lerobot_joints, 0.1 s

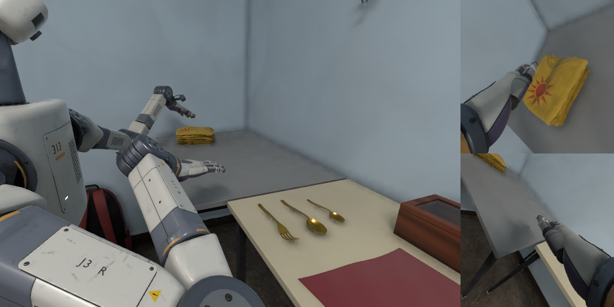R joints 65 32 -70 142 32 -83 59, 398 23 845, 24 21 -95, 73 60 32, 28, tips 55 104 74, 26 141 100, 4 153 102, -18 144 98, -40 123 85. L joints 42 56 27 67 19 -87 -1, 478 782 892, 8 7 -99, -69 -71 -11, 30, tips 56 -104 74, 27 -143 97, 5 -153 102, -18 -144 97, -40 -123 85. Torso joints 508. Camera 308 -549 1142, 31 90 -31, 95 -32 0
{"right_j1.pos": 65.1, "right_j2.pos": 31.6, "right_j3.pos": -69.9, "right_j4.pos": 142.1, "right_j5.pos": 32.3, "right_j6.pos": -82.7, "right_j7.pos": 59.5, "right_grip.pos": 29, "right_thumb_x.pos": 55.3, "right_thumb_y.pos": 103.9, "right_thumb_z.pos": 74.4, "right_index_x.pos": 26.1, "right_index_y.pos": 140.8, "right_index_z.pos": 100.4, "right_middle_x.pos": 4.3, "right_middle_y.pos": 153.2, "right_middle_z.pos": 101.8, "right_ring_x.pos": -17.9, "right_ring_y.pos": 144.4, "right_ring_z.pos": 97.9, "right_little_x.pos": -39.6, "right_little_y.pos": 123.0, "right_little_z.pos": 85.0, "left_j1.pos": 42.4, "left_j2.pos": 55.8, "left_j3.pos": 26.6, "left_j4.pos": 66.6, "left_j5.pos": 19.4, "left_j6.pos": -86.7, "left_j7.pos": -0.7, "left_grip.pos": 31, "left_thumb_x.pos": 55.5, "left_thumb_y.pos": -103.6, "left_thumb_z.pos": 74.4, "left_index_x.pos": 26.7, "left_index_y.pos": -143.1, "left_index_z.pos": 96.6, "left_middle_x.pos": 4.5, "left_middle_y.pos": -153.4, "left_middle_z.pos": 102.3, "left_ring_x.pos": -17.7, "left_ring_y.pos": -144.4, "left_ring_z.pos": 97.2, "left_little_x.pos": -39.7, "left_little_y.pos": -123.3, "left_little_z.pos": 84.7, "t1.pos": 507.8}

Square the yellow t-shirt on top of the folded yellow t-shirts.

{"right_j1.pos": 65.0, "right_j2.pos": 31.7, "right_j3.pos": -69.9, "right_j4.pos": 142.0, "right_j5.pos": 32.3, "right_j6.pos": -82.6, "right_j7.pos": 59.4, "right_grip.pos": 30, "right_thumb_x.pos": 55.6, "right_thumb_y.pos": 103.7, "right_thumb_z.pos": 74.4, "right_index_x.pos": 26.6, "right_index_y.pos": 143.5, "right_index_z.pos": 96.5, "right_middle_x.pos": 4.4, "right_middle_y.pos": 153.1, "right_middle_z.pos": 101.9, "right_ring_x.pos": -17.7, "right_ring_y.pos": 145.0, "right_ring_z.pos": 97.5, "right_little_x.pos": -39.6, "right_little_y.pos": 122.3, "right_little_z.pos": 84.9, "left_j1.pos": 41.6, "left_j2.pos": 54.1, "left_j3.pos": 25.8, "left_j4.pos": 67.9, "left_j5.pos": 15.2, "left_j6.pos": -84.0, "left_j7.pos": 4.5, "left_grip.pos": 31, "left_thumb_x.pos": 55.5, "left_thumb_y.pos": -103.5, "left_thumb_z.pos": 74.5, "left_index_x.pos": 26.8, "left_index_y.pos": -143.0, "left_index_z.pos": 96.7, "left_middle_x.pos": 4.5, "left_middle_y.pos": -154.1, "left_middle_z.pos": 102.0, "left_ring_x.pos": -18.0, "left_ring_y.pos": -144.7, "left_ring_z.pos": 96.8, "left_little_x.pos": -39.8, "left_little_y.pos": -123.4, "left_little_z.pos": 84.6, "t1.pos": 507.8}
